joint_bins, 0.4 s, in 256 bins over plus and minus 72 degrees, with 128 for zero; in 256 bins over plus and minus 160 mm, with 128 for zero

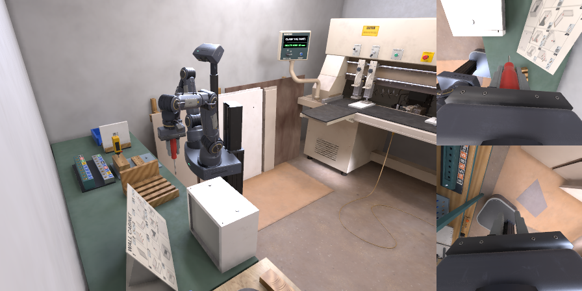R joints 72 0 8 137 -20 26 -3, 154 -418 84, 0 0 -100, -70 -71 0, 24. L joints 12 12 -28 54 -10 102 53, 355 539 414, 0 0 -100, 99 11 0, 27. Torso joints 577. Base. Camera 527 1593 946, -31 -85 -43, -94 35 -1

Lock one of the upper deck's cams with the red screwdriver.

128 129 128 127 128 128 127 55 127 127 128 129 127 128 129 0 128 118 214 139
